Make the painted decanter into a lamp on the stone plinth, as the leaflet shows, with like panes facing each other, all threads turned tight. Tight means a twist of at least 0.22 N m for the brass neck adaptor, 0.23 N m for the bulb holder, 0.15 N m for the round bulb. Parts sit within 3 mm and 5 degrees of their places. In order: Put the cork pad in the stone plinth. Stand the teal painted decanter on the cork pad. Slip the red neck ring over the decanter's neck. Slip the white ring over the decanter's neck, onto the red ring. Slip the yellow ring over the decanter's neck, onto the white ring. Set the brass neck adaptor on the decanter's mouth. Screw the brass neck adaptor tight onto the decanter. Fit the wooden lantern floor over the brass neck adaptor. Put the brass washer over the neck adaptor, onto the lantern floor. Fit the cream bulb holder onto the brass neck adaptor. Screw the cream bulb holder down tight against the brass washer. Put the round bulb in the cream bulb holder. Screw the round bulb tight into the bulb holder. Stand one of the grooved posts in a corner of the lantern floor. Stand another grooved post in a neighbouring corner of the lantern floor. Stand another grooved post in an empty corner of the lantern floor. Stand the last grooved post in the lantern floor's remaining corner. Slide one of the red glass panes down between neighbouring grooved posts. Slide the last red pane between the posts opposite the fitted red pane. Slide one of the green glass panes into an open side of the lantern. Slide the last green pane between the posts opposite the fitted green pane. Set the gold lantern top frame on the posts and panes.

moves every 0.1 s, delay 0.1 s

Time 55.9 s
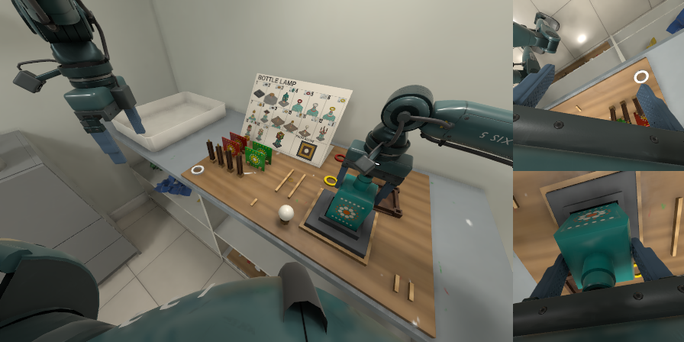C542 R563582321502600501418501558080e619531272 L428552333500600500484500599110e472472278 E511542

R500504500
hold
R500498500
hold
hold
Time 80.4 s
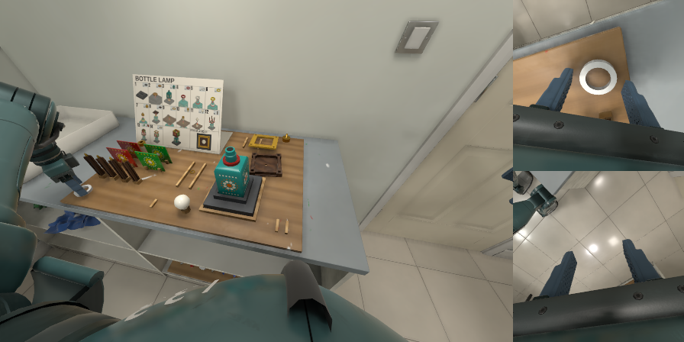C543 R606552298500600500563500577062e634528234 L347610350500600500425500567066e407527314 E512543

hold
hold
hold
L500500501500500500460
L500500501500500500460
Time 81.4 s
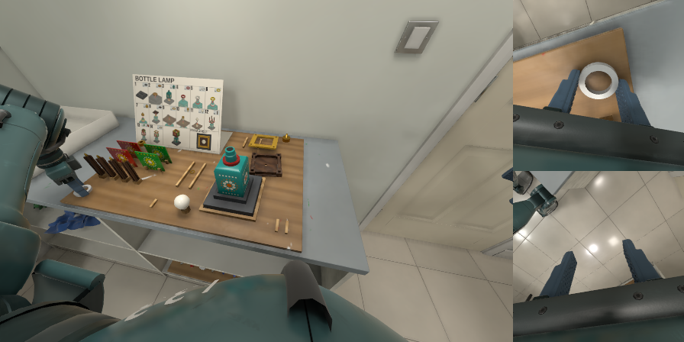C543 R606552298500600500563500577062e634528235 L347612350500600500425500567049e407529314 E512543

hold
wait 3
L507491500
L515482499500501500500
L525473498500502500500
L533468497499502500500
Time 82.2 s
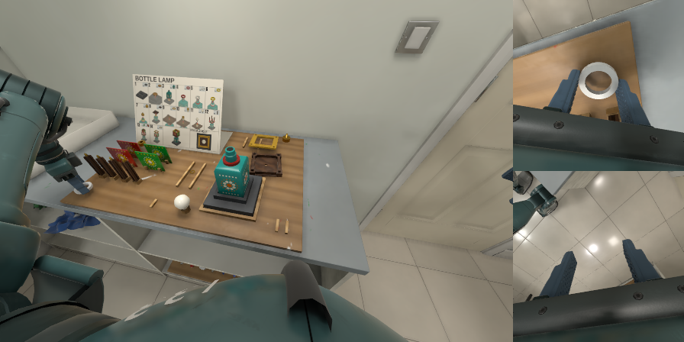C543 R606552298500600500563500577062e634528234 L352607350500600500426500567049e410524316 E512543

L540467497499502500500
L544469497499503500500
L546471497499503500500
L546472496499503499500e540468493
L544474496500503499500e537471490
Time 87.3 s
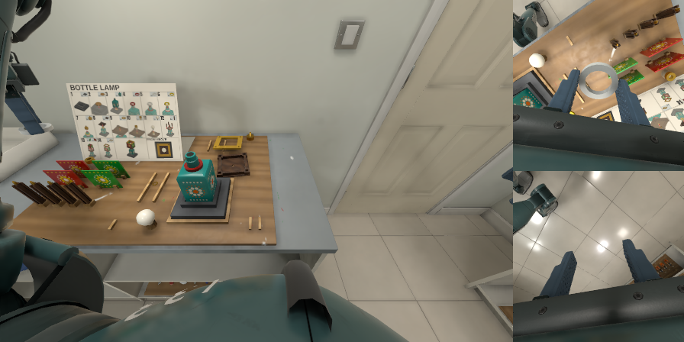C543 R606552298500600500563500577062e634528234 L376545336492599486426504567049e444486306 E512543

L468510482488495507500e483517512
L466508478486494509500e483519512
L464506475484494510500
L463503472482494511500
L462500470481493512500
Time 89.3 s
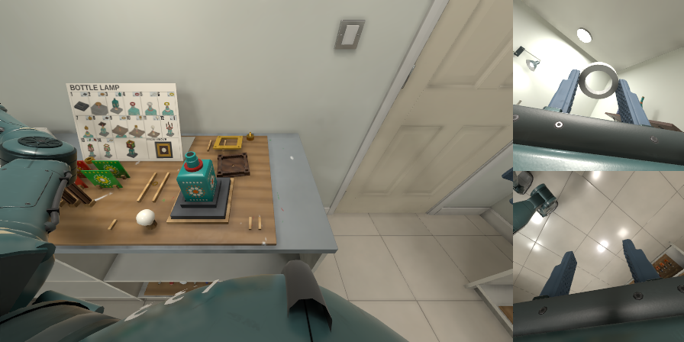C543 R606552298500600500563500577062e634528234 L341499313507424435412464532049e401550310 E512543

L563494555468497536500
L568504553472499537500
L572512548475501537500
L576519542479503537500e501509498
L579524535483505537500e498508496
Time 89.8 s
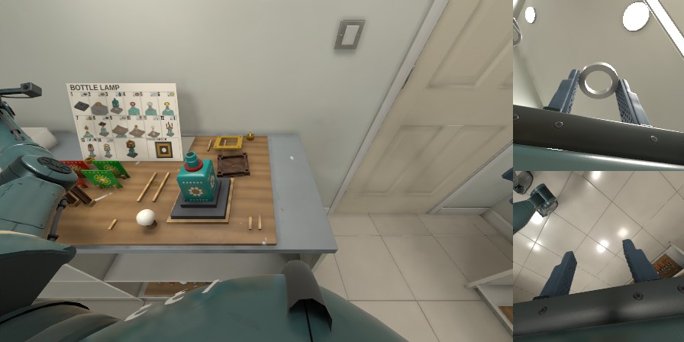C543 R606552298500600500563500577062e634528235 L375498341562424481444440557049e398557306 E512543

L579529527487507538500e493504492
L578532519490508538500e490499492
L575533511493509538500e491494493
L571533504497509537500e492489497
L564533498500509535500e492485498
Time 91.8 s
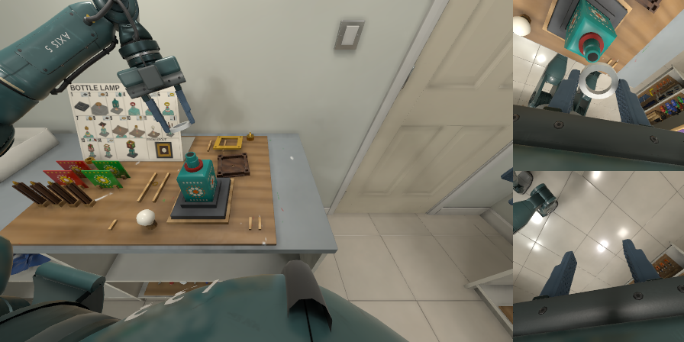C543 R606553298500600500563500577062e634528234 L455548344524596484591483538049e393528304 E512543

L496503499507503510500e500487497
L496502500507503510500e500487497
L496502500507503509500e501490498
L496501500506503508500e500490497
L497501500504502505500e500494498
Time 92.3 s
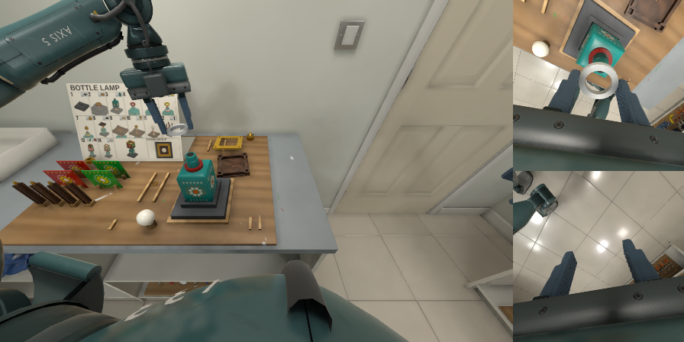C543 R606552298500600500563500577062e634528234 L453550343505600497595497531049e394521303 E512543

hold
hold
hold
L503506498
L507513497
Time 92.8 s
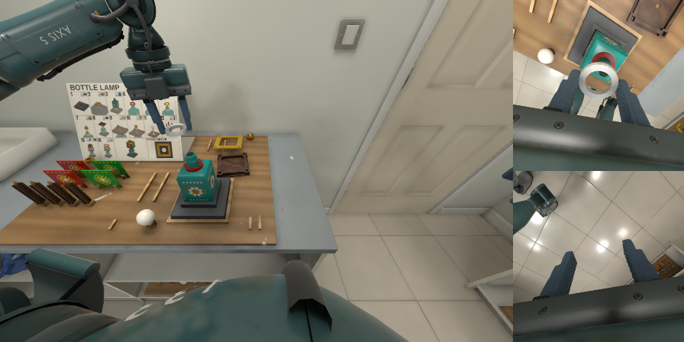C543 R606552298500600500563500577062e634528235 L452550343500600500596500529049e394519303 E512543

L509520496
L510523496
L507521497
L503515498
L500508499
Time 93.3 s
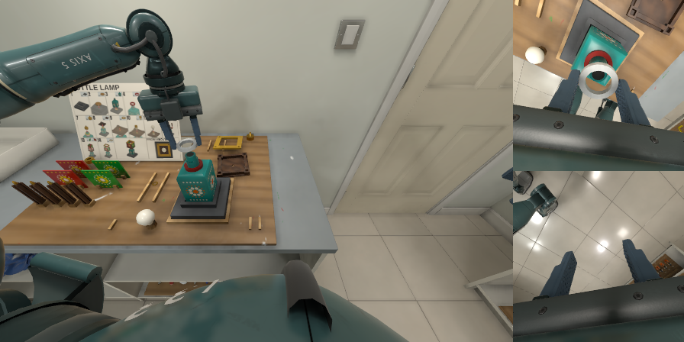C543 R606552298500600500563500577062e634528234 L456561341500600500596500529049e393523304 E512543

hold
hold
hold
L501501500499500501500
L502502500
L502504499499500501500
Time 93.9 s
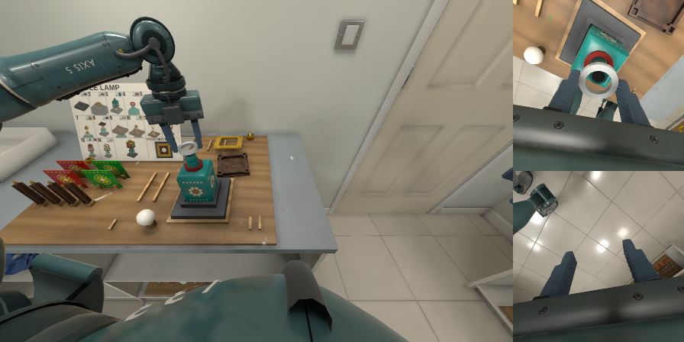C543 R606552298500600500563500577062e634528235 L457562341499600499596501529049e394523304 E512543

L500505499
L500506500
L500506500
L500506500
L500506500
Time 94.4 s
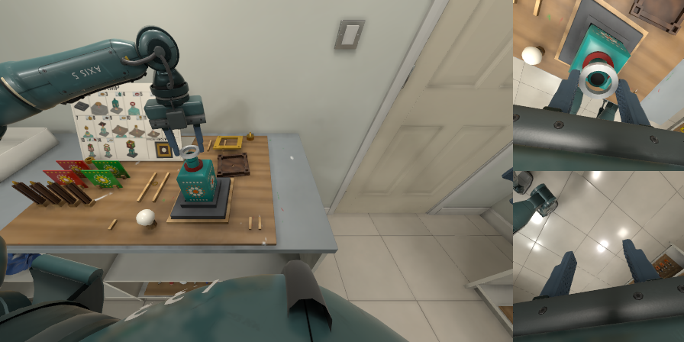C543 R606552298500600500563500577062e634528234 L457565341499600499596501529049e394524304 E512543

L500505500
L500505500
L500506500
L500506500
L500506500
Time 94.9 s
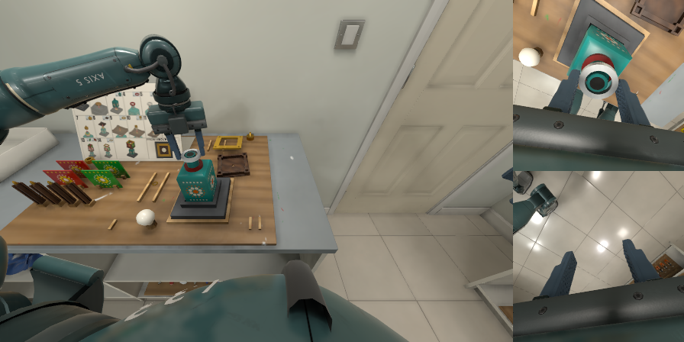C543 R606552298500600500563500577062e634528235 L457568341499600499596501529049e394525304 E512543

L500506500
L500505500
L500500500
hold
hold
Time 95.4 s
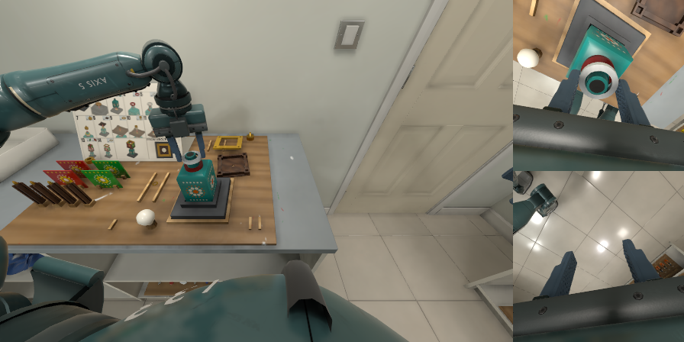C543 R606552298500600500563500577062e634528235 L457569341499600499596502529049e393526304 E512543

hold
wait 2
L500492500
L500485500501500500500
L500482500
L500484500501499499500
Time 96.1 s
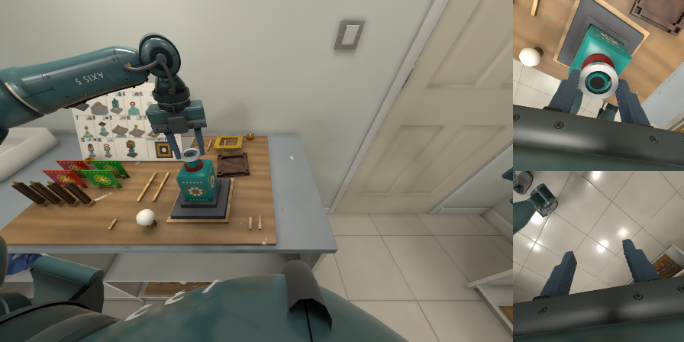C543 R606552298500600500563500577062e634528234 L457566341499600499596501529049e394525304 E512543

L500490500
L500497500500500500500
hold
hold
hold
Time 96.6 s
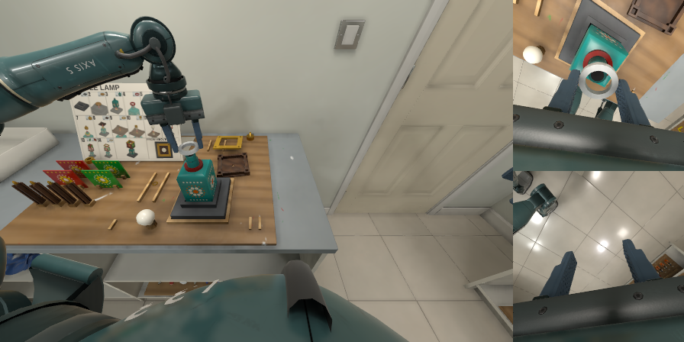C543 R606552298500600500563500577062e634528235 L457561341500600500596500529049e394524304 E512543

L499501499499500500500
L499503499498500501500
L499505499
L499506500
L499506500
L500505500
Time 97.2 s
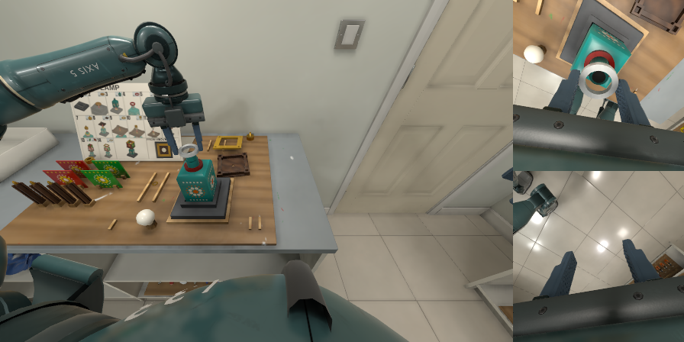C543 R606552298500600500563500577062e634528235 L456563341499600498596502529049e394524304 E512543

L501505500
L500506500
L500506500
L500506500
L500506500
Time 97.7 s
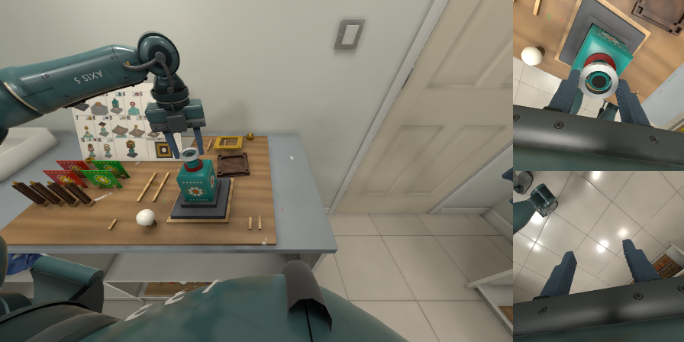C543 R606552298500600500563500577062e634528235 L456566341499600498596502529049e393525304 E512543

L500506500
L500505500
L500505500
hold
hold
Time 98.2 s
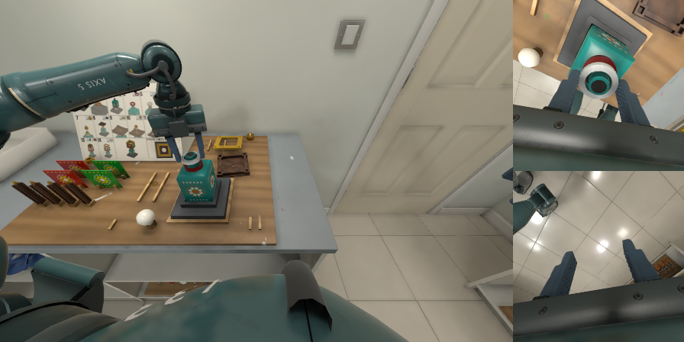C543 R606552298500600500563500577062e634528235 L456569341499600498596502529049e393527304 E512543

hold
L500505500
L500509500
L500511500500499500500
L500509500500499500514
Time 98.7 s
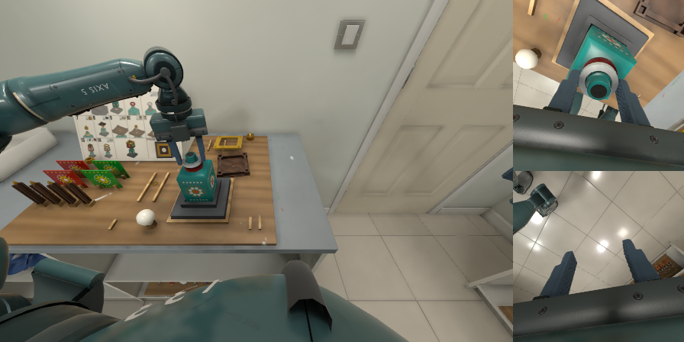C543 R606552298500600500563500577062e634528234 L456572341499600498596502529049e393527304 E512543

hold
hold
L500500500
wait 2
L500490501
L498481503
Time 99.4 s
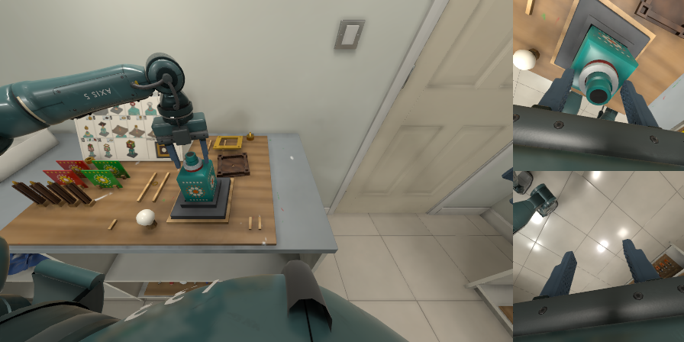C543 R606552298500600500563500577062e634528235 L456574341499600498595502530063e393528304 E512543

L495483511500495500500
L490492520500489500503
L485506531501481500500
L481518539501474500500
L480528541501472500500e505505505
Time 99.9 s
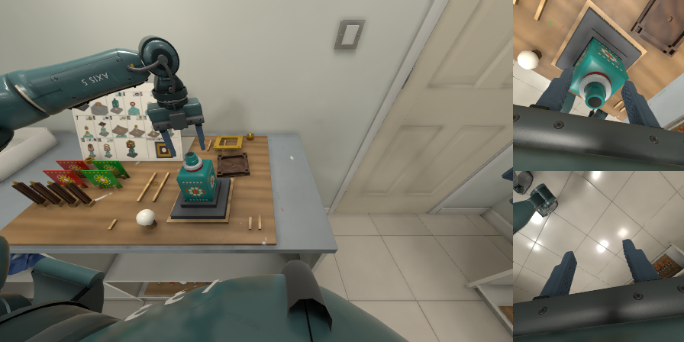C543 R606552298500600500563500577062e634528235 L452569349499600498589501545066e394527305 E512543

L480534540501474500500
L482538537501477500500
L484543533501480500500
L486543530501482500500
L486541528501483500500
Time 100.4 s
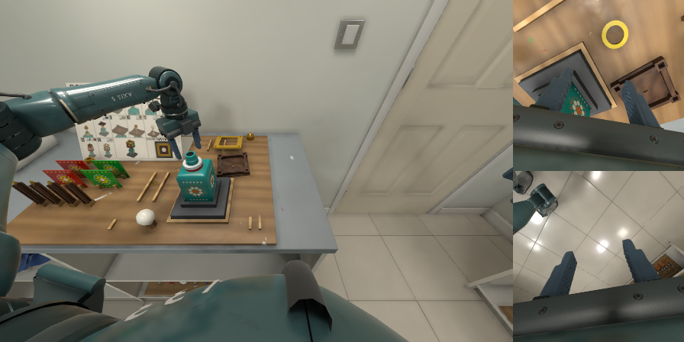C543 R606552298500600500563500577062e634528235 L443587369500600499561501579066e398532309 E512543

L489533522501486500500
L493523515501491500500
L497511508501495500500
hold
L500500500
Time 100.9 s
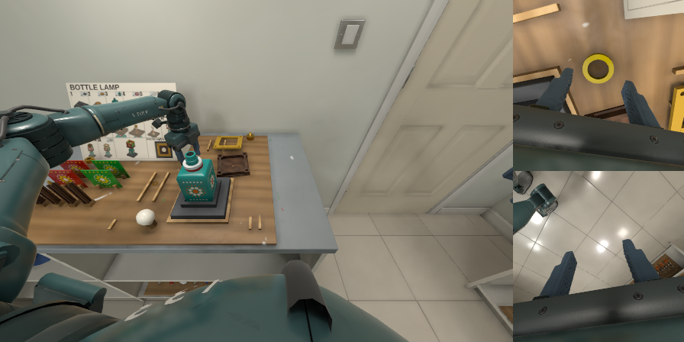C543 R606552298500600500563500577062e634528235 L437602379500600499542500591066e403538313 E512543

hold
L500502500
L501511499
L501521498
L501524498
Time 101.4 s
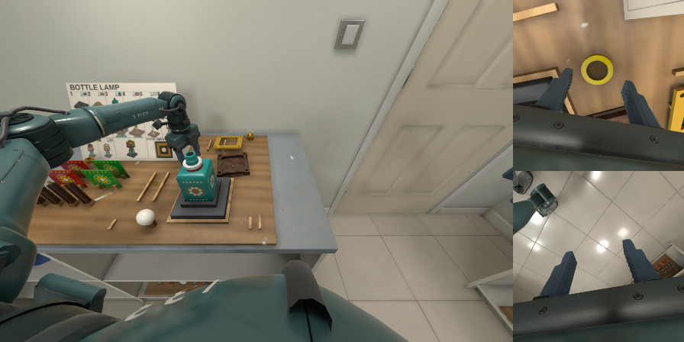C543 R606552298500600500563500577062e634528235 L437604379500600500542500591066e403539313 E512543

L500522499
L500515500
L500507500
hold
hold
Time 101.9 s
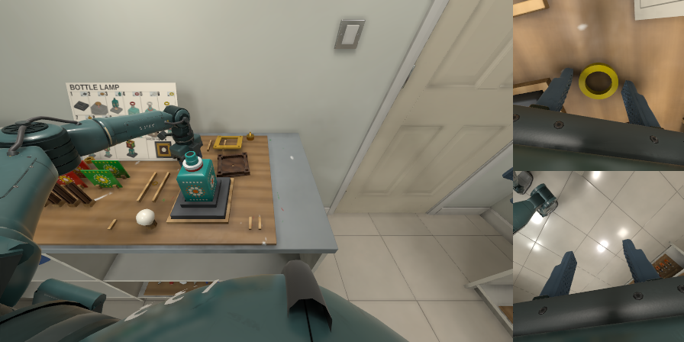C543 R606552298500600500563500577062e634528235 L438613379500600500542500591066e404543313 E512543

L500500500501500500460
L500500500501500500460
L500500500500500500460
L500500500500500500460
L500500500500500500460
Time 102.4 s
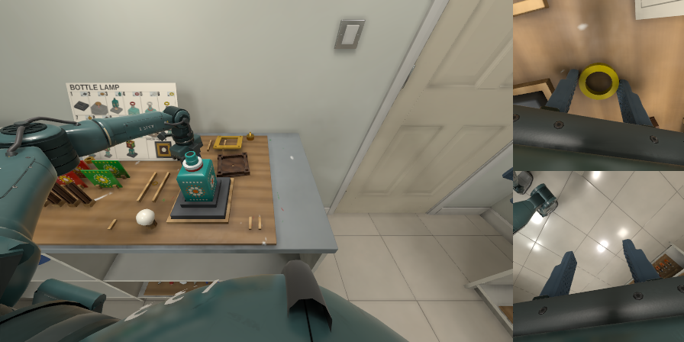C543 R606552298500600500563500577062e634528235 L438613379500600501542499591049e404543313 E512543

L500500500500500500490
L500500500500500500490
L500500500500500500490
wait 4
L500490500
L501480498
L503470494
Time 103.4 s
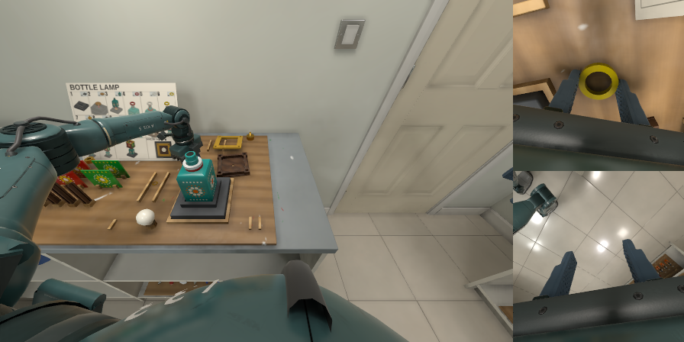C543 R606552298500600500563500577062e634528235 L438612379500600501542499591048e404542313 E512543

L505464490
L508459485
L510457480
L510457478e492481494
L511456478e494479494
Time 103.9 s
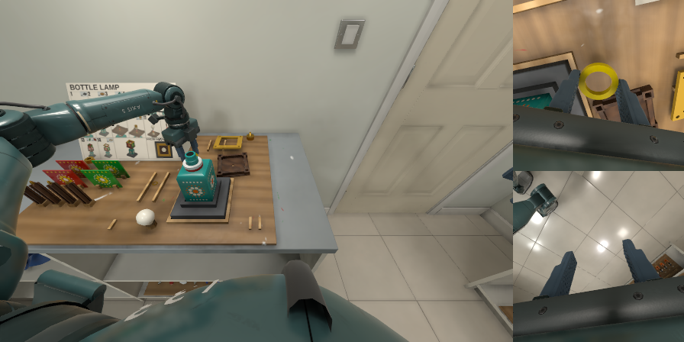C543 R606552298500600500563500577062e634528235 L441592372500600501542499591048e398535309 E512543

L511456477e495481494
L512458476499501501500e496487495
L513460474e498486496
L514463472499500500500
L516467467
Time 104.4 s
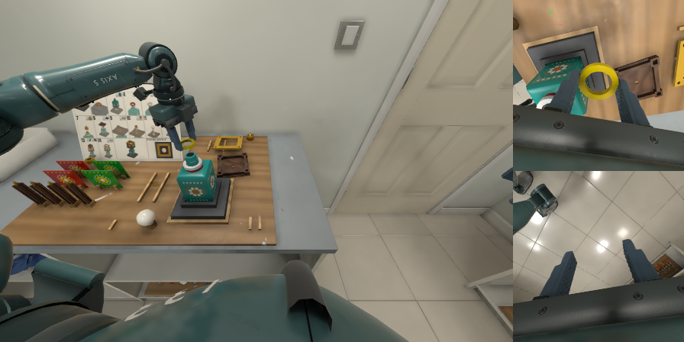C543 R606552298500600500563500577062e634528234 L447570360499600501543499590048e395526306 E512543

L517473465
L515483468
L513491475
L508501484499500500500
L505507491
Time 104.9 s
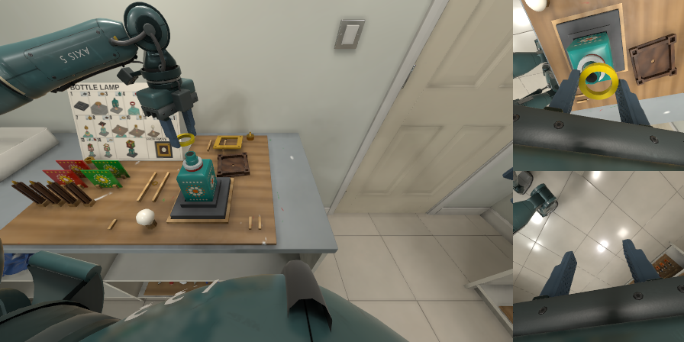C543 R606552298500600500563500577062e634528235 L455557343500600501542500591048e394521304 E512543

L502507497
hold
hold
hold
L500501500
L500502500
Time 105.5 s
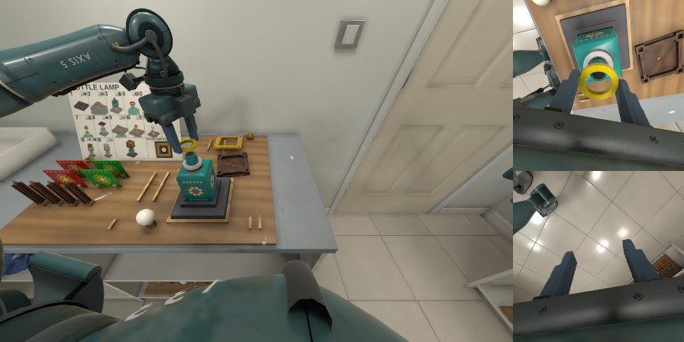C543 R606552298500600500563500577062e634528235 L456559341500600500542500591048e394522303 E512543

L500504500501500499500
L500505500
L500506500
L501506500
L501506500
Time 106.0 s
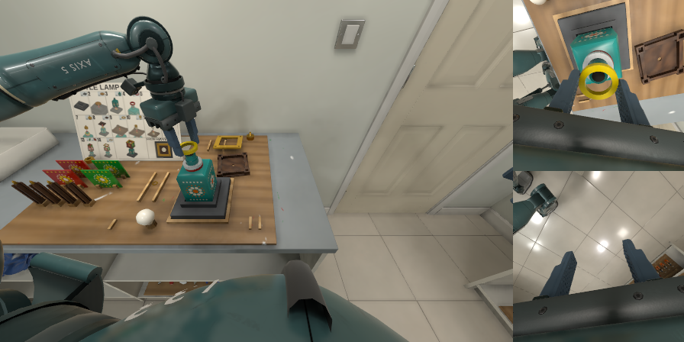C543 R606552298500600500563500577062e634528235 L456562341501600501542499591048e393523303 E512543

L500505500
L499505500
L500505500
L500506500
L500506500
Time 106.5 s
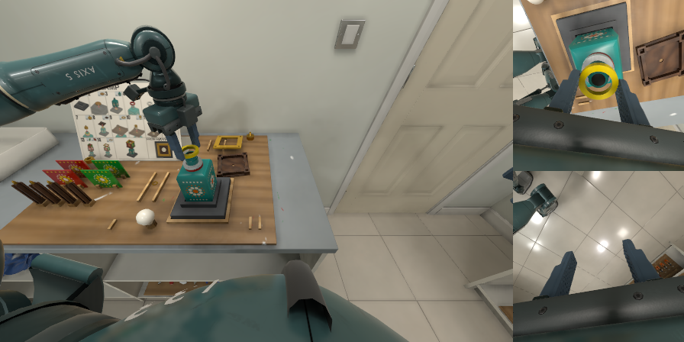C543 R606552298500600500563500577062e634528235 L456565341500600501542499591048e393524303 E512543

L500506500
L500505500
L500505500
L500505500
L500506500
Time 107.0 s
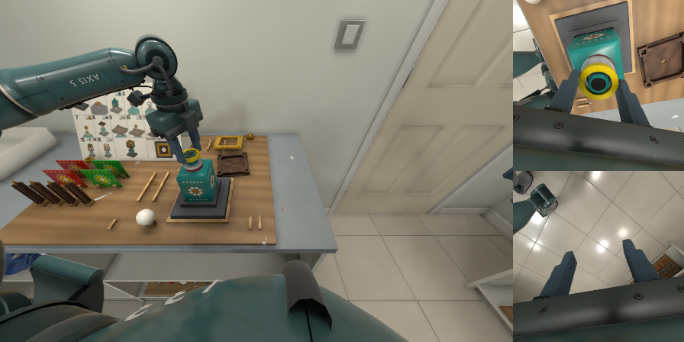C543 R606552298500600500563500577062e634528235 L456568341500600501542499591048e392525303 E512543

L500506500
L500504500
L500502500
hold
hold
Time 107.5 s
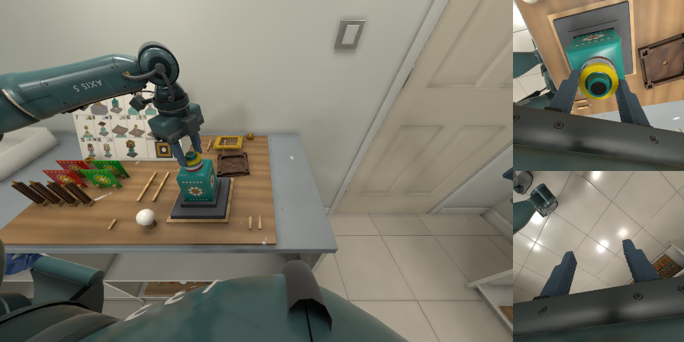C543 R606552298500600500563500577062e634528235 L457570341501600501542499591048e392526303 E512543

hold
L500504500
L500507500500500500514
L500506500
hold
hold
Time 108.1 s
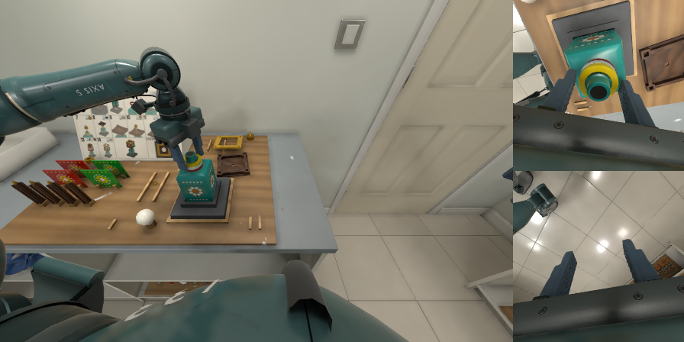C543 R606552298500600500563500577062e634528235 L457572341500600501542499591061e392527303 E512543

hold
hold
L499489500
L496479501
L488478505
L478485509
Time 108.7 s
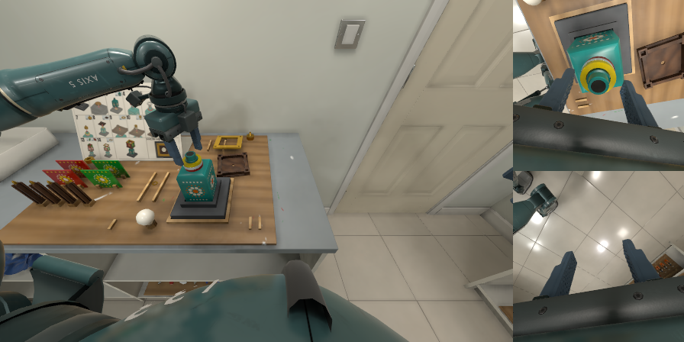C543 R606552298500600500563500577062e634528235 L455566341501600501543499591062e392526303 E512543

L465495513
L455502517499500501500e484502483
L451507518
L454507518
L463506514
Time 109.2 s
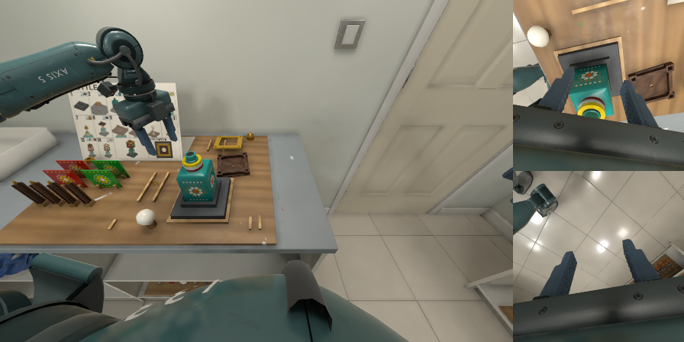C543 R606552298500600500563500577062e634528235 L434566349500600500542500591062e385526296 E512543

L474504509
L487502504
hold
hold
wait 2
B500500497
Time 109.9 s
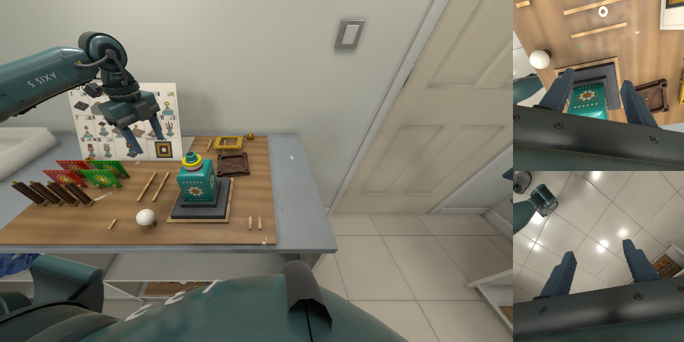C543 R606552298500600500563500577062e634528235 L425567352500600500542500591062e383528293 E512543

B499502490
B497504479
B496506468
B495507457
L500500501 B494509447
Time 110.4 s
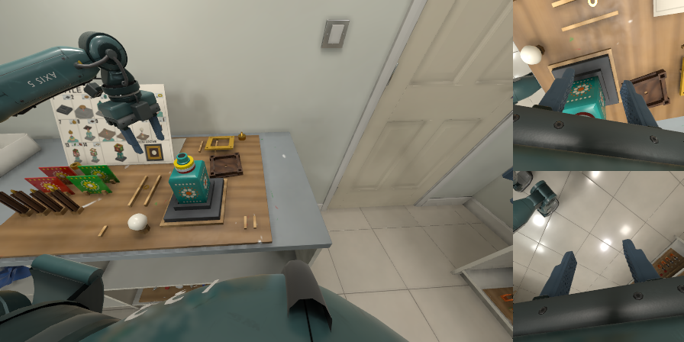C543 R606552298500600500563500577062e634528237 L425567353500600500542500591062e382528291 E512543

B493511439
B492513432
B491513427
B491514422
B491514420
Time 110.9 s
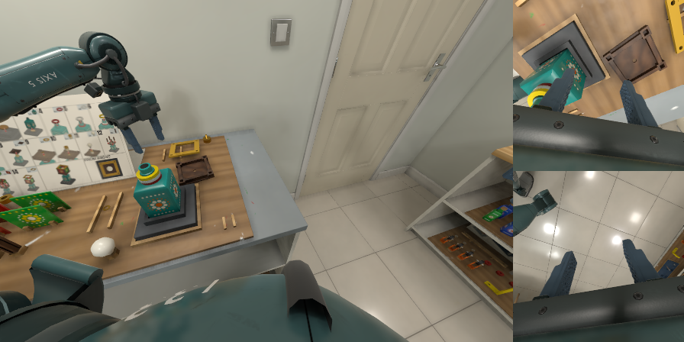C543 R606552298500600500563500577062e634528239 L425567353500600500542500591062e382528290 E512543

B491515420
B491514421
B491514423
B492513428
B493512434
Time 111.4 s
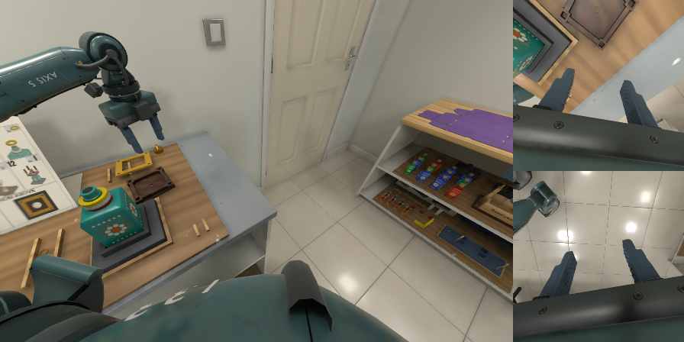C543 R606552298500600500563500577062e634528239 L425567353500600500542500591062e382528290 E512543

B493510441
B494509449
B495507458
B496506469
L500500500 B498504480
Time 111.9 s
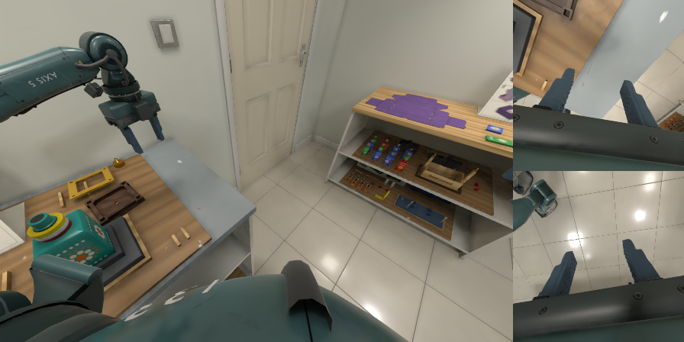C543 R606552298500600500563500577062e634528236 L425567353500600500542500591062e382528292 E512543

hold
hold
hold
hold
hold
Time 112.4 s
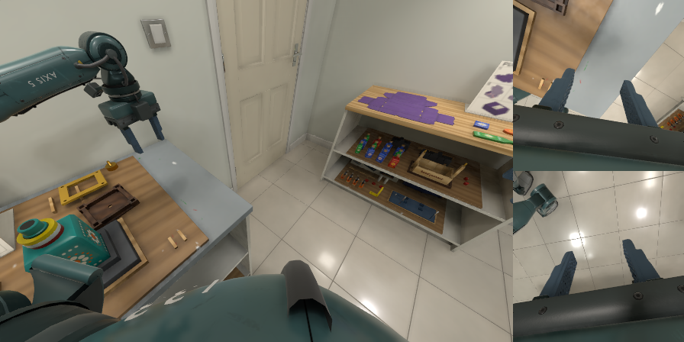C543 R606552298500600500563500577062e634528235 L425567353500600500542500591062e383528293 E512543

hold
L491504503501505501492
L481509506502510503500
L470514509502515504500
L462517512503519505500
L457520514505522505500
